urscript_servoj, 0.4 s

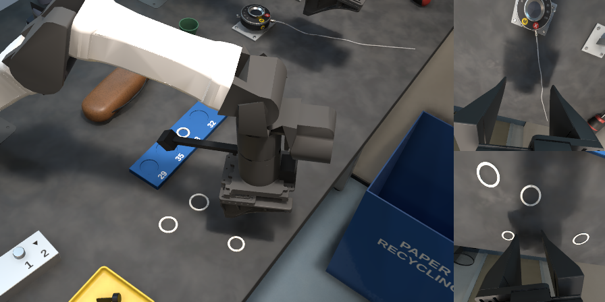R joints 20 46 57 69 89 -2, 484 -145 42, 12 6 -99, -38 93 1, 38. L joints 0 28 73 82 90 3, 399 296 109, -5 -1 -100, -4 100 0, 75. Camera 665 -558 747, -27 55 -79, 85 52 8
servoj([0.3476, 0.8089, 0.9903, 1.2113, 1.5555, -0.0391]) # right
rq_move(125) # right
servoj([0.0013, 0.4829, 1.2810, 1.4267, 1.5638, 0.0451]) # left
rq_move(0) # left

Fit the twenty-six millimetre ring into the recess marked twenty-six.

servoj([0.2701, 0.9635, 0.7508, 1.2945, 1.5621, -0.0284]) # right
